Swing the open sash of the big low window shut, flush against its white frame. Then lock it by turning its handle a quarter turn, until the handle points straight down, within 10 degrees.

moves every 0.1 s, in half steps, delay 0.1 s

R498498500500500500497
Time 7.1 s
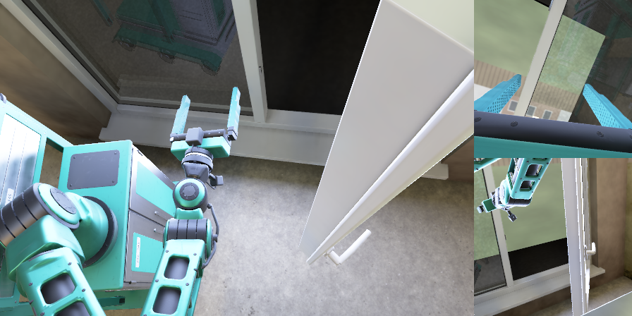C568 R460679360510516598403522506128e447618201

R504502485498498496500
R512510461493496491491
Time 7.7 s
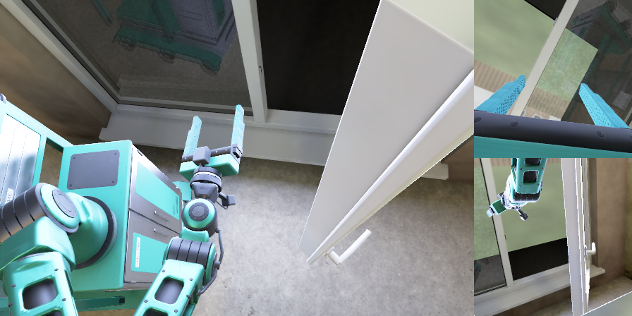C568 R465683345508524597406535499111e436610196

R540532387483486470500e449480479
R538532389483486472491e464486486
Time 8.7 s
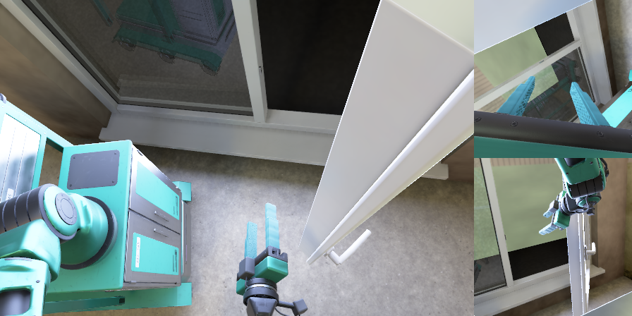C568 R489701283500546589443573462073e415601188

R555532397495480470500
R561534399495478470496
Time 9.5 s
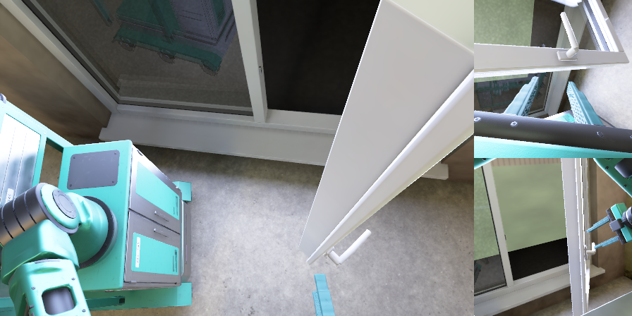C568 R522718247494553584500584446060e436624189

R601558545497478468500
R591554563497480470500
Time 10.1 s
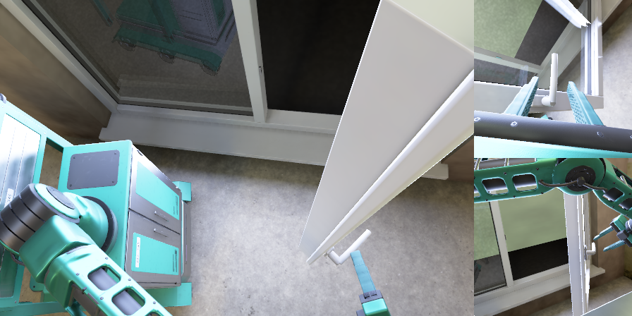C568 R549735262493557582537578449060e461648207

R515516531499496492500
R505504513
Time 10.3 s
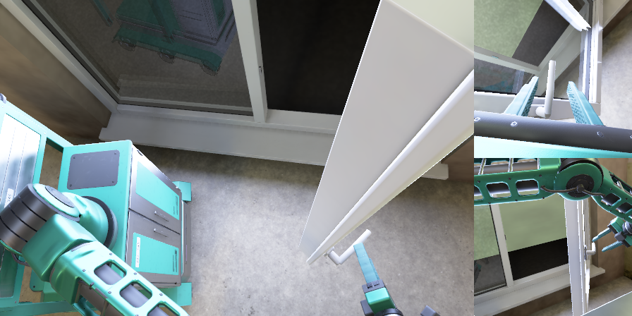C568 R552738267493557582540576450060e464652212

hold
hold
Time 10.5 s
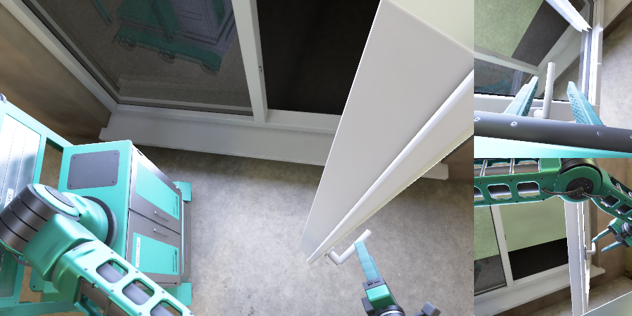C568 R553739267493557582541576450060e465653213

hold
R496496502
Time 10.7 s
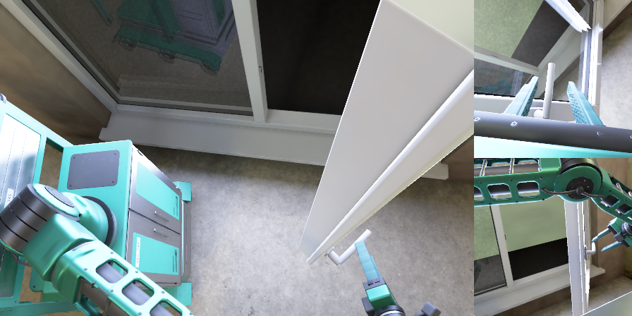C568 R553739267493557582541576450060e465653213

R497498506
R496504523
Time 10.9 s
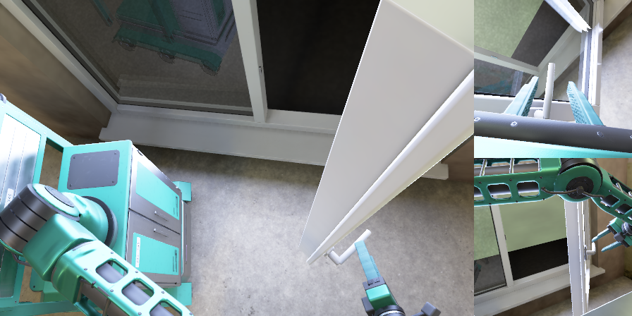C568 R553739268493557582541576450060e465653213

R494510541
R495512545
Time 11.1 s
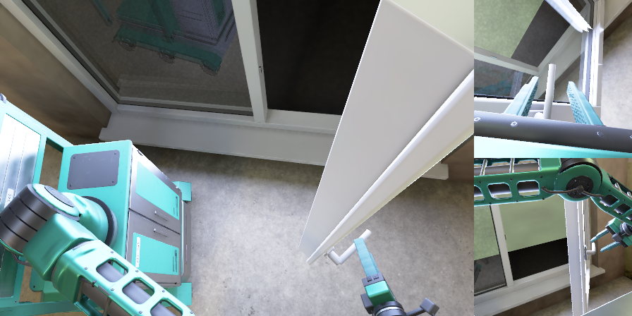C568 R553740271493557582541576450060e466653213

R494514541500500498460
R495514533500500498460
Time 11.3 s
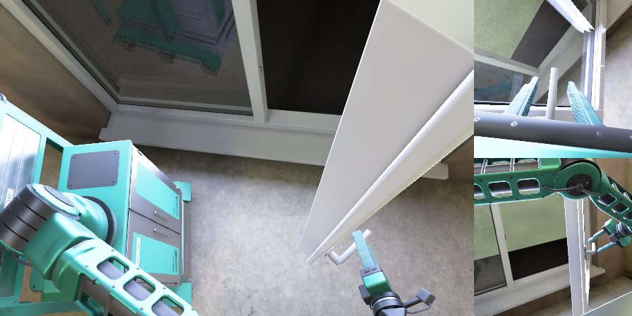C568 R552742275493557582541576450060e467652215

R496510523500500500460
R495504513
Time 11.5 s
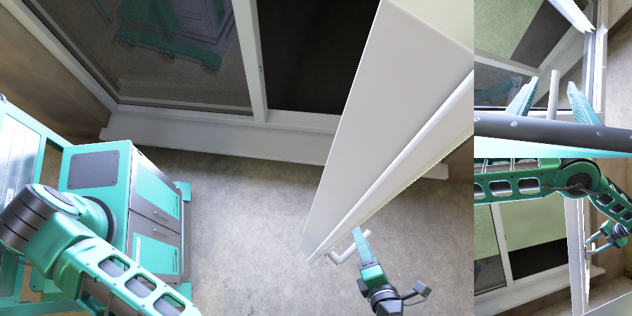C568 R552743278493557582542576450051e467651216

R496500504500500500465
hold
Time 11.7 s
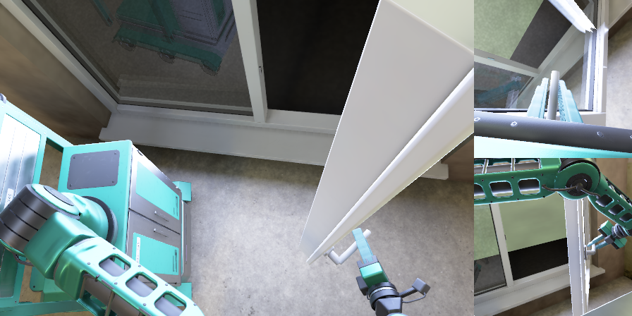C568 R552744279493557582541576450020e468652217

hold
hold
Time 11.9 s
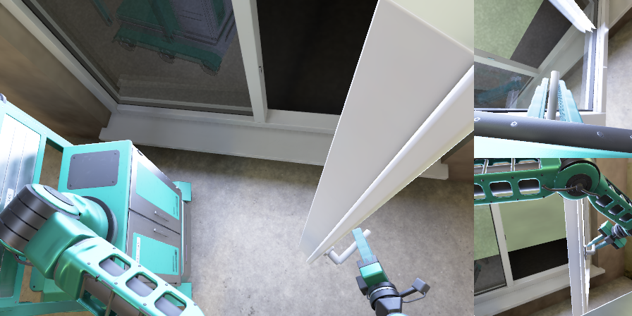C568 R552744279493557582541576450016e468652217

hold
hold
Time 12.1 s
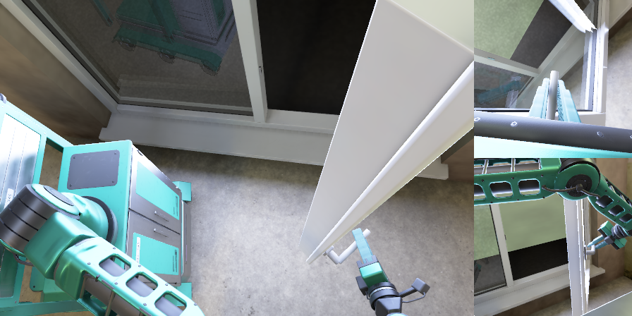C568 R552744279493557582541576450016e468652217

hold
hold
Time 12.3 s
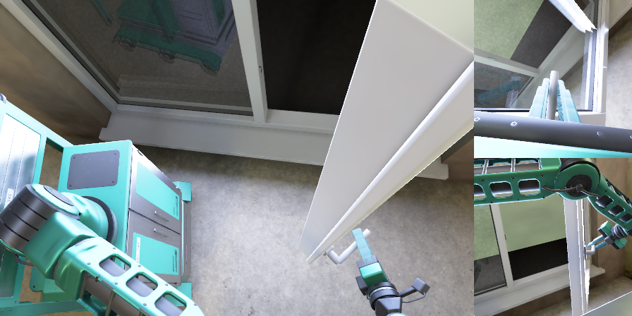C568 R552744279493557582541576450016e468652217

R496492500
R496488500
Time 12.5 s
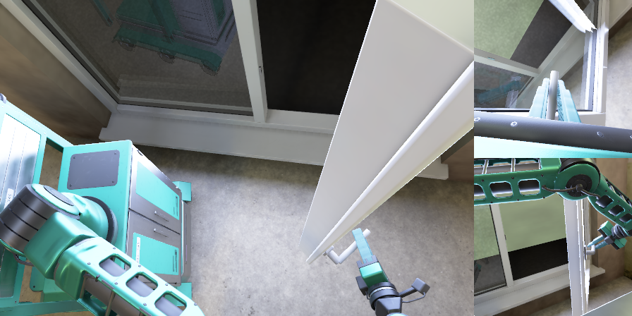C568 R552744279493557582541576450016e468652217

hold
hold
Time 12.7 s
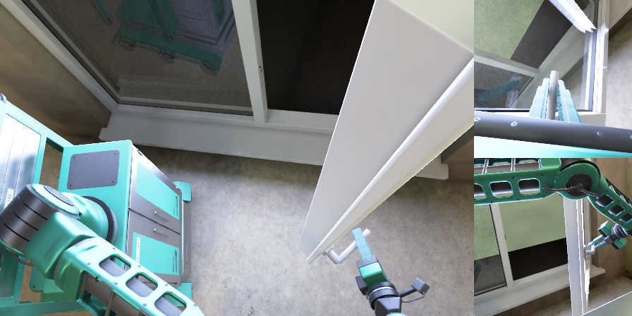C568 R552744279493557582541576450016e468652217

R483488514500504500500
R469488531498508500500
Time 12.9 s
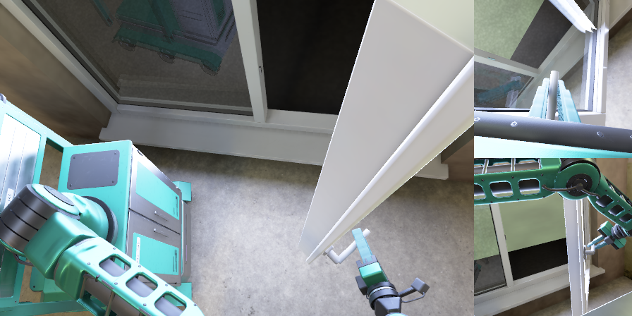C568 R552744280493557582542576450016e468652217

R455488551500512500500
R450488560500514502500
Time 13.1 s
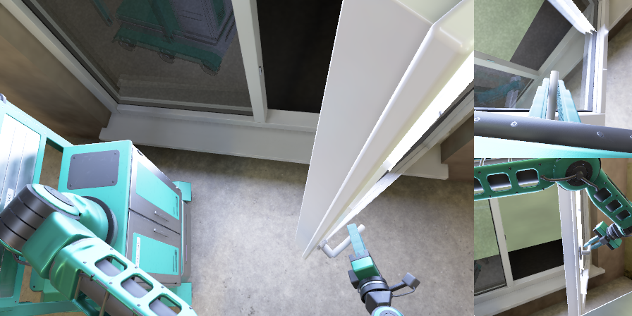C568 R548744284497557582540576448016e467646216

R445488570498516502500
R440488581498518502500
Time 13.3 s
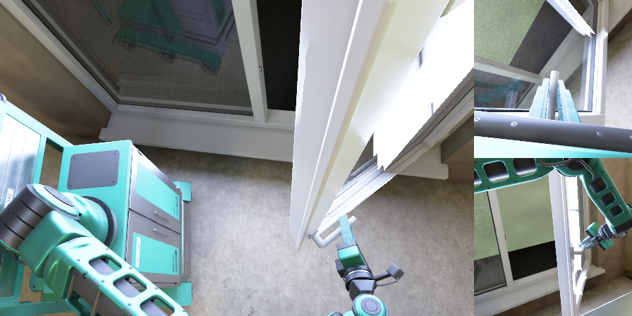C568 R543744291503557582537576446016e465638215

R441488587498518504500
R445488586498516504500
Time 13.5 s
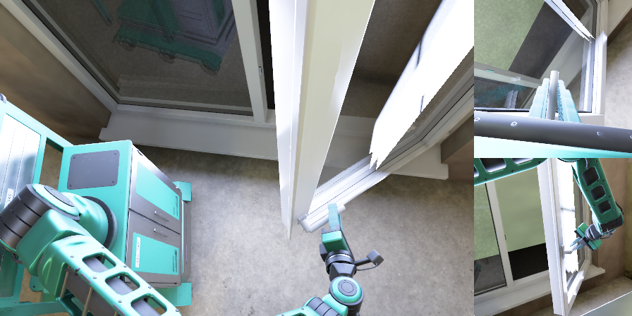C568 R536744300510557582533575443016e464630216

R451490586500516504500
R453490590501516506500e517496526
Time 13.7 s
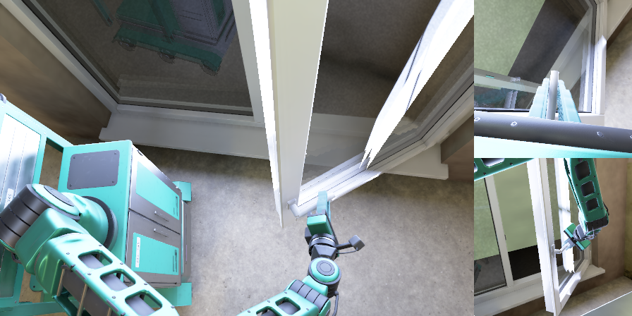C568 R530744310517557580529575441016e463625217

R456490591501516506500e522504532
R460490595501514506500e526508539
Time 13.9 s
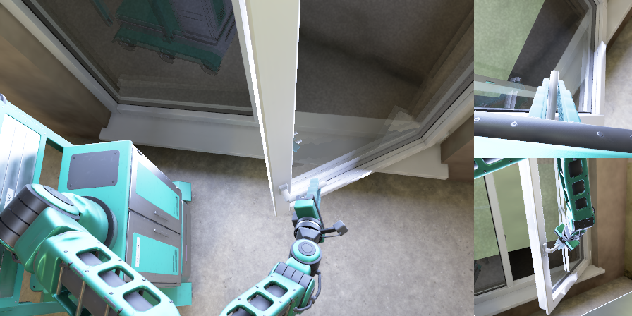C568 R526744319523557579524575439016e464622219

R462490599501516506500
R466490598501514506500
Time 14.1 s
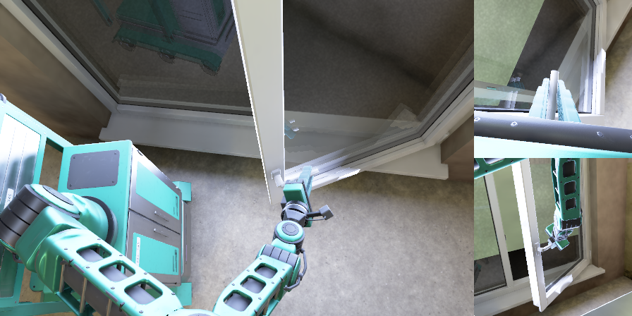C568 R522744330529557577520575437016e465621223

R471490600501514506500
R475490599501514508500
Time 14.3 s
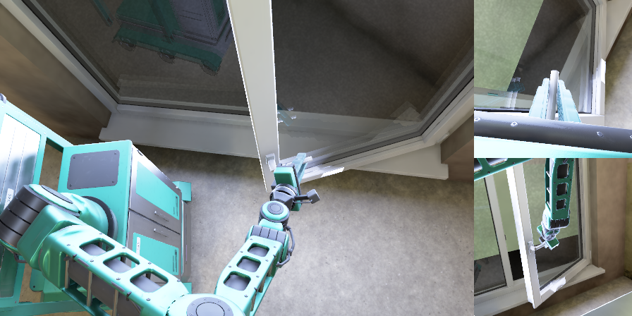C568 R518744340535557574515575436016e468622228

R479490603501514506500
R483490602501514506500e537518584
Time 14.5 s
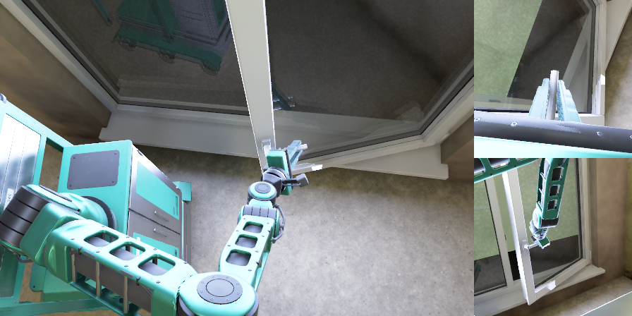C568 R516744351541557572510575435016e472623235

R487490602503514508500e534518591
R489490602503512508500e529512601
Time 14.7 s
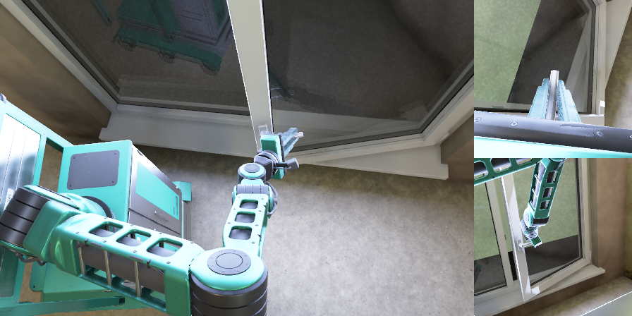C568 R514744362546557568505575434016e476625244

R494490597503512506500e523508602
R498490591501510506500e516508597
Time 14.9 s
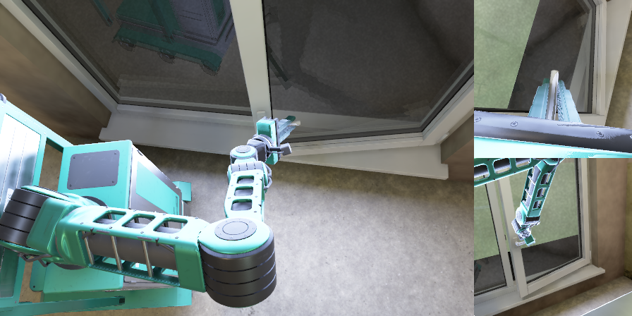C568 R513744372551556565500576434016e480626255

R500490578501508506500
R501490568501506506500
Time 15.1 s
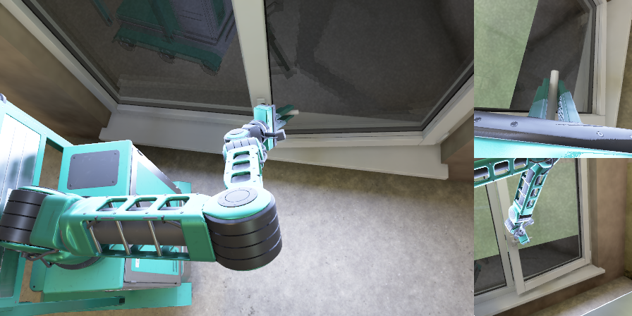C568 R513744382555556562496576435016e482626268

R502490560501506506500
R504490552503504506500
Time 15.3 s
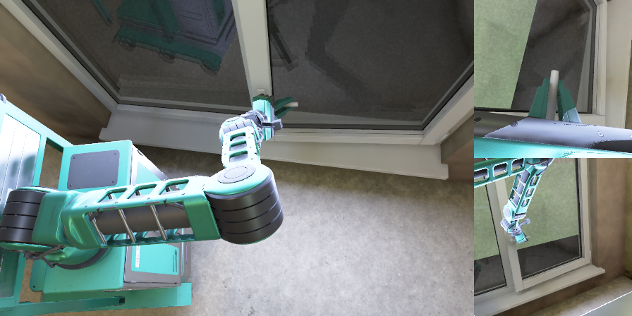C568 R513744389557556559493576435016e482626277

R504490540503502506500
R503490532501500506500
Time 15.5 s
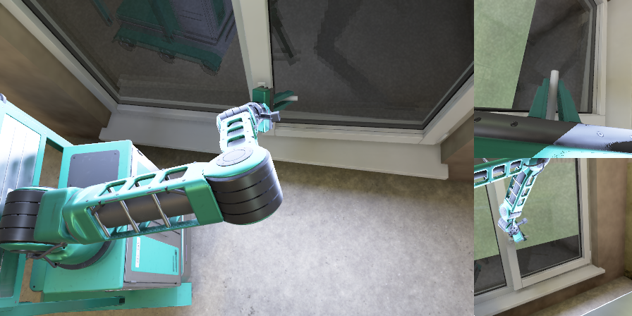C568 R513744394559556558491576435016e482627285

R503490526501500506500
R502490520
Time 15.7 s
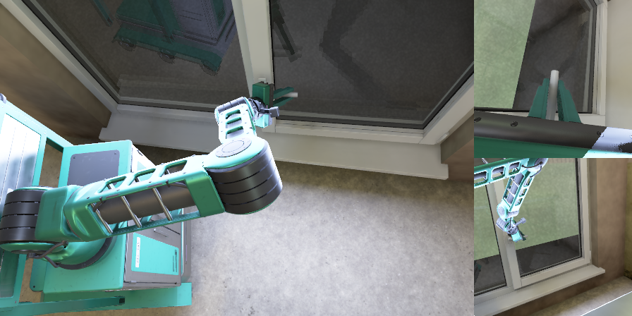C568 R514744397560556556490576436016e482627289

R502490516503498506500
R502490516501498506500
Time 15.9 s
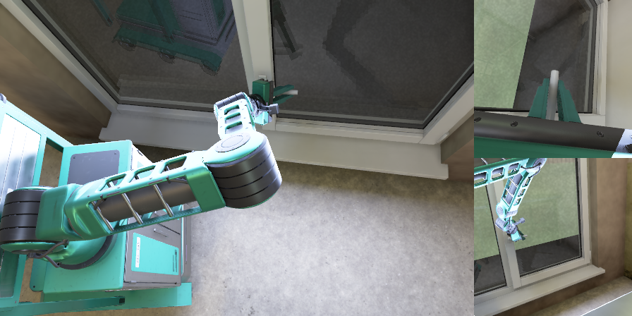C568 R514744399561556556489576436016e482628292

R501490512501498506500
R501490506
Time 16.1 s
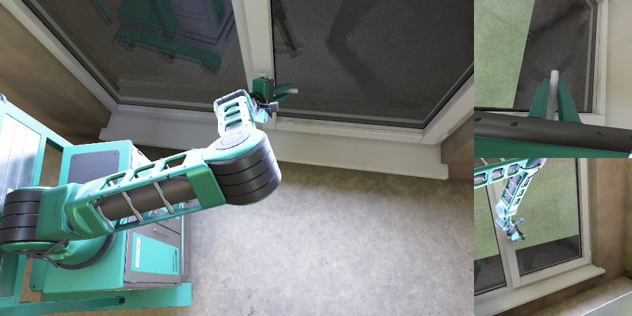C568 R514744400561557556489575435016e482628293

hold
hold
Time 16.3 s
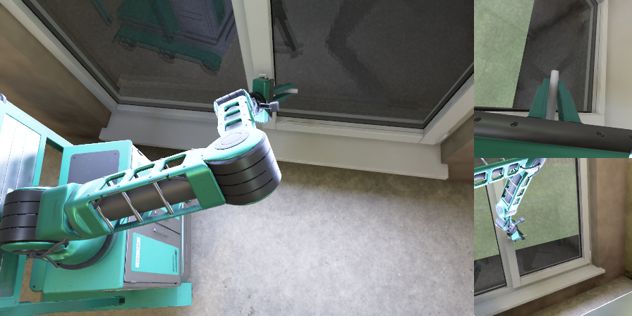C568 R514744400560557556489575435016e482628293

R499496506503500510500
R495506507506500519500
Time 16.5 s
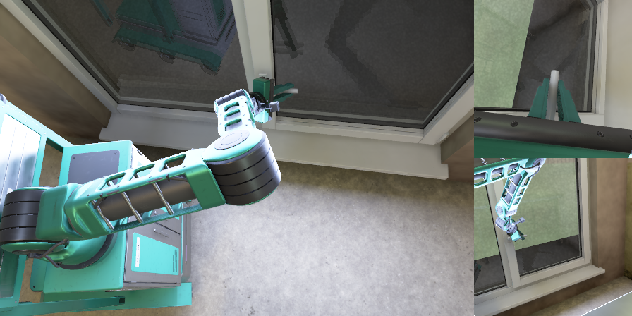C568 R514744400560557556489575435016e482628293

R493518507507500531500
R489526507508500541500
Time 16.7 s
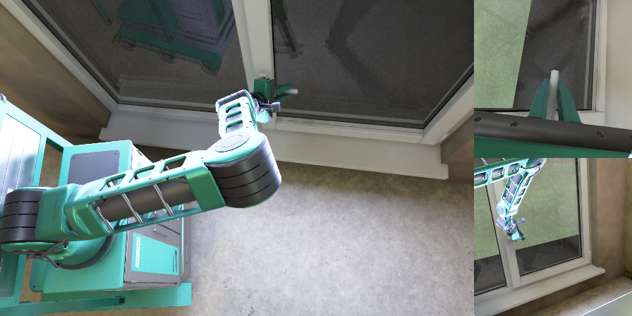C568 R514745400557560557485575436016e482628292

R487530507509500545500
R483530510509500547500
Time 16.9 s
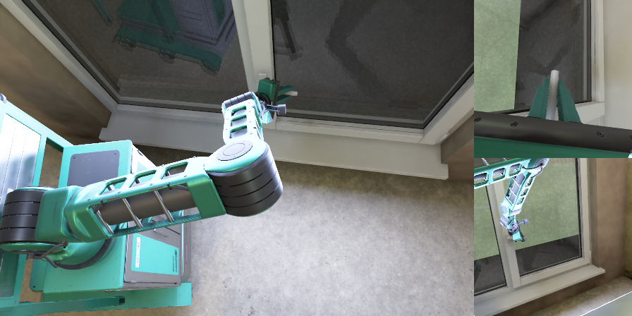C568 R513748400549565558475574438016e482628289

R481528510509500547500
R481526510509500545500
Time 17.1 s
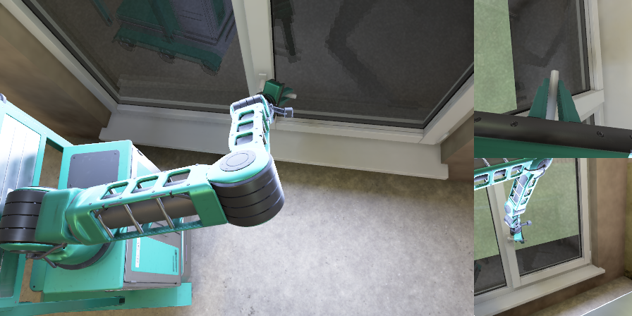C568 R512752400539570560464571440016e483630285

R479526510511500545500
R477524511511500545500
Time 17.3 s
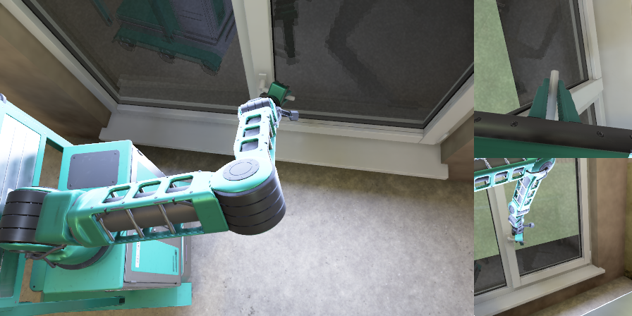C568 R510755401529573562455567442016e484632282

R475522511509500545500
R473522511509502545500
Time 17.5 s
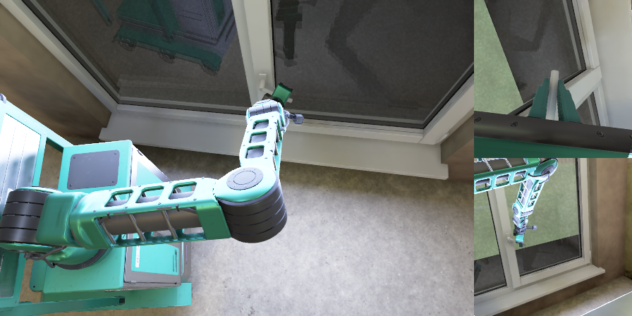C568 R508758401518575564445562443016e484636279

R471520511509502545500
R469518511509502547500
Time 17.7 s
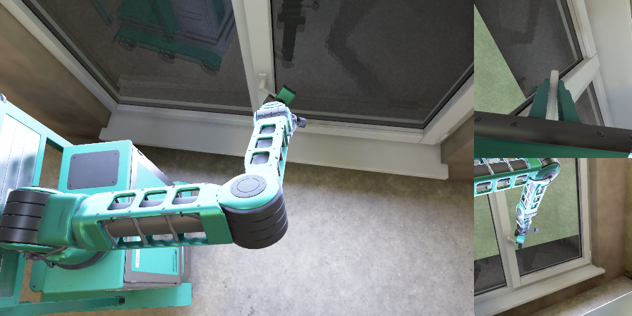C568 R506760401508575566437555445016e485640277

R469516511509502545500
R469512511509502543500
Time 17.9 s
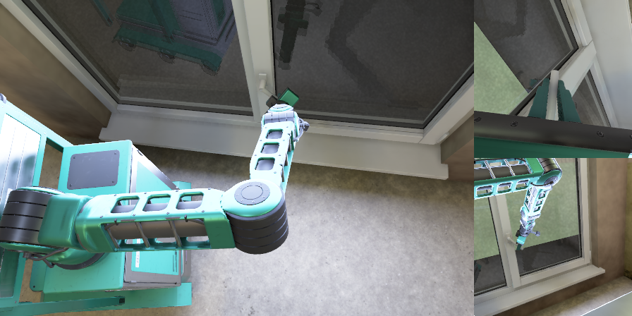C568 R503762402497574568430546446016e485645275

R467512512509502545500
R467510512509502545500
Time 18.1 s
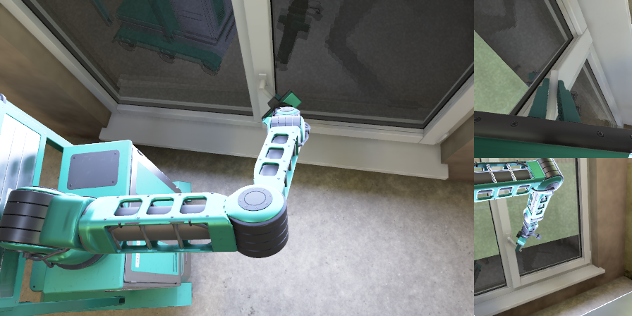C568 R500764403487571569424538447016e486649274

R465506512509502545500
R465504512509502545500
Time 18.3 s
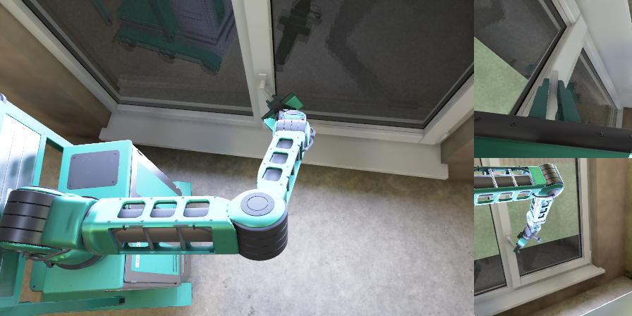C568 R496765403477566571419527448016e486655273

R465502512509502543500
R465500510509502543500
